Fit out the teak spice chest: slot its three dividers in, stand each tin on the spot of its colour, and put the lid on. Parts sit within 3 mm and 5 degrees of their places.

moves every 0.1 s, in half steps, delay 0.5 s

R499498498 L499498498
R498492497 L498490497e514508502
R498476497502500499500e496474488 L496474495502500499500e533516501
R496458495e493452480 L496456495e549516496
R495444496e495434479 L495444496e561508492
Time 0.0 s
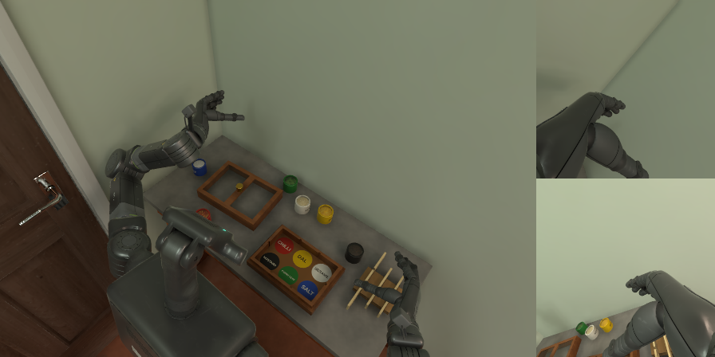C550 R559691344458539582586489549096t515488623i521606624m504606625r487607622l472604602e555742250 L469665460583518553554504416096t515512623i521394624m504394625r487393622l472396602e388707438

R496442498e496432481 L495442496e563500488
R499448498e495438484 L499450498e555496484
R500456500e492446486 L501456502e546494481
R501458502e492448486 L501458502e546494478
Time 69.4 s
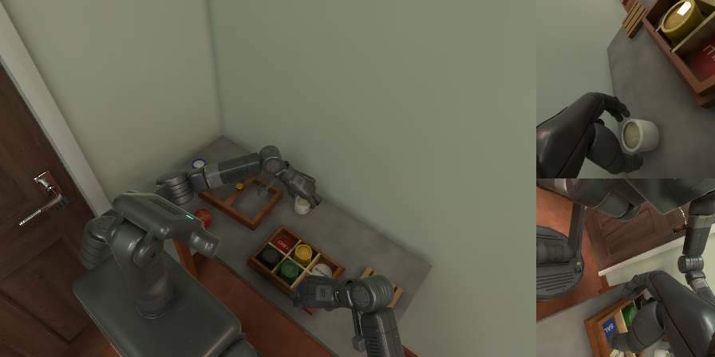C550 R525730342503595530401500511062t515508624i524584625m506585626r490540566l478539560e558716260 L527751440515595527413500549061t515492625i524415626m506415626r490460566l479460559e426714423

Lm500505500
Lt500496500i500504500m500505500
L497498500t500496500i500505500m500506500
Lt500496500i500505500m500506500
Lt500501500i500506500m500501500
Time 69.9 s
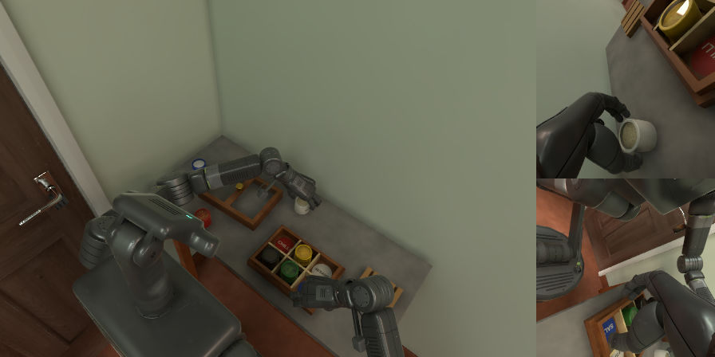C550 R525730342503595530401500511062t515508624i524584625m506585626r490540566l478539560e558716260 L527752439515595527413500549057t515490625i524417626m506417626r490460566l479460559e426715423

Lt500496499i500502499m500502499
Lt500488499i500504499m500505498r500500498l500500499
Lt501481497i499506498m500508497r500500497l500500497
L499482498t501481497i499508499m500508498
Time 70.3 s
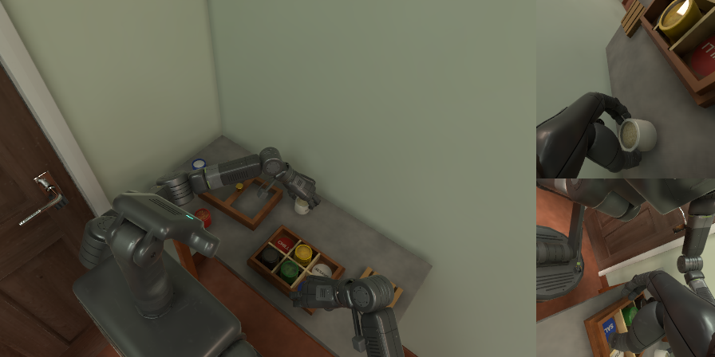C550 R525730342503595530401500511062t515508624i524584625m506585626r490540566l478539560e558716260 L527752439515595527413500549049t515486625i524422626m506423626r490460566l479460559e426715423

L498458494t502481497i499509499m500510498r500500497
L502434479502508499500r500500497l501499498
L505424454500518500500l501499498
L510432426500526500500t501482497r500500497l501499498
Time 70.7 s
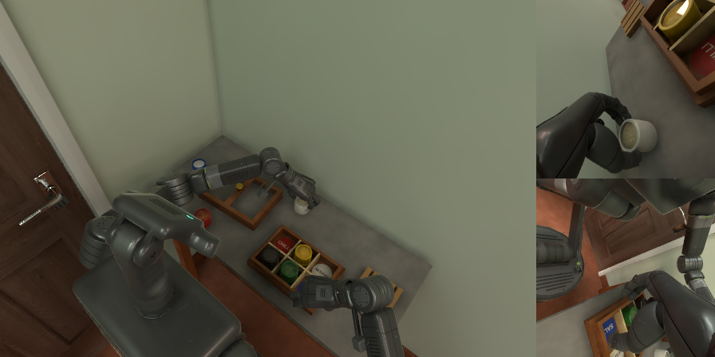C550 R525730342503595530401500511062t515508624i524584625m506585626r490540566l478539560e558716260 L527752439515595527413500549047t515486624i524423625m506424625r490460565l479460559e426715423

L512456406500532500500l500500498
L514478395500538500500r500499497l500500498
L516488391500540500500
L516492391500540500500r500499498l500499498
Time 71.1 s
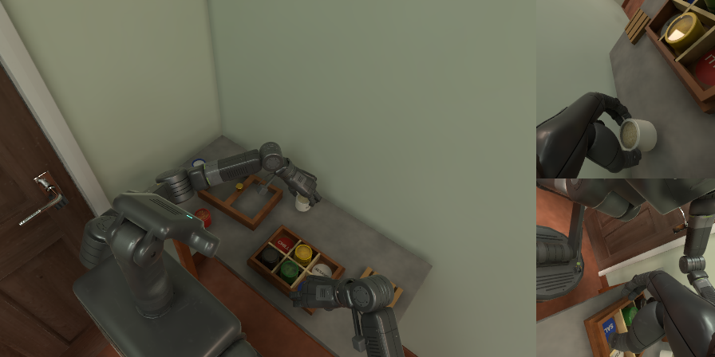C550 R525730342503595530401500511062t515508624i524584625m506585626r490540566l478539560e558716260 L527744437516595527415500552046t516485624i524424625m506424625r490460562l479460555e426712424

L516494391500540500500e541500485
L515496392498538501500r500499498
L516496394498538501500
L514500405500534500500
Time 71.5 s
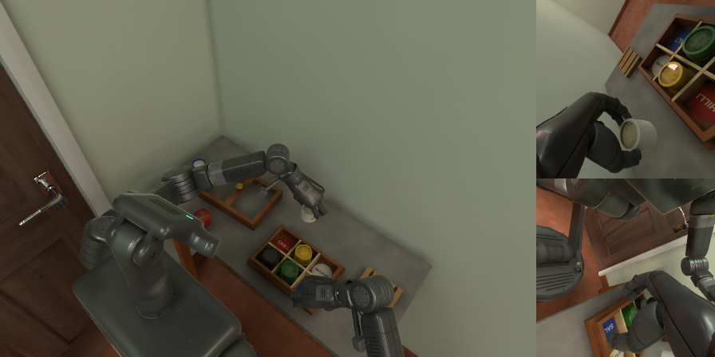C550 R525730342503595530401500511062t515508624i524584625m506585626r490540566l478539560e558716260 L530735417522595523430500571046t516485624i524424625m506424625r490459559l479459553e430710424

L511506414500532500500r499499499
L508514434499524498500
L505522456499516498500
L502522476500508500500
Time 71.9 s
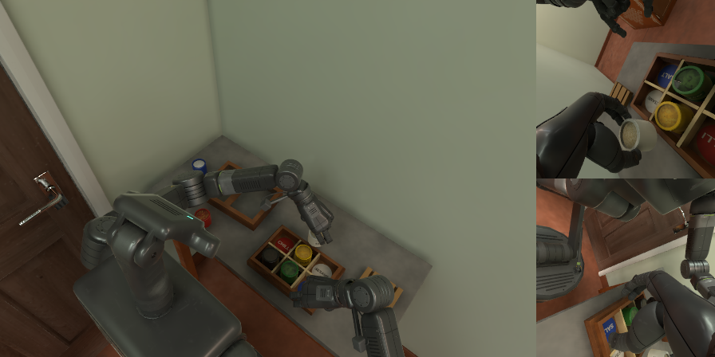C550 R525730342503595530401500511062t515508624i524584625m506585626r490540566l478539560e558716260 L534735395527595516452499588046t516485624i524424625m506424625r490458557l478458551e438711420

L498512491500504500500
hold
hold
hold
